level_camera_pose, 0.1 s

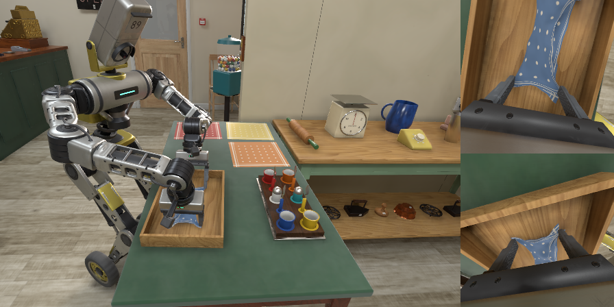R -110 520 559, -2 96 29, -100 -2 0, 82. L -115 521 746, 0 95 -32, -100 0 0, 87. Base. Camera 543, 2 46 89, 100 -4 0
R473630390498596529400498500082 L471630437500595468400500500087 B500500500

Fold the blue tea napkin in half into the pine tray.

R472630390496596529400496500082 L471629437499595469400499500087
